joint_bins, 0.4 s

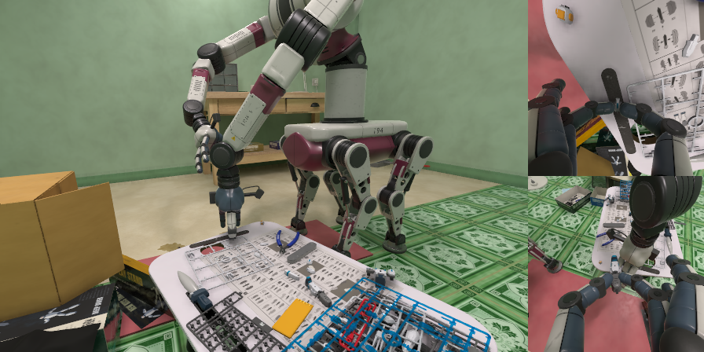R joints 103 8 56 63 -19 -31 -26, 585 98 459, -22 72 -66, 92 38 11, 6, tips 0 -13 144, 23 78 145, 0 11 146, -23 78 145. L joints 87 20 65 48 -99 -37 -63, 608 221 273, 0 -3 -100, 24 97 -3, 6, tips 0 14 129, 23 -79 145, 0 -9 131, -23 -78 144. Torso joints 14. Camera 788 868 608, -39 -89 -24, -91 41 -3

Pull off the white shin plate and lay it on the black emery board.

128 128 128 128 128 128 128 0 128 128 128 128 128 128 128 128 128 128 128 128 128 128 128 128 128 128 128 26 128 135 130 128 128 128 128 120 131 128 128 128 128
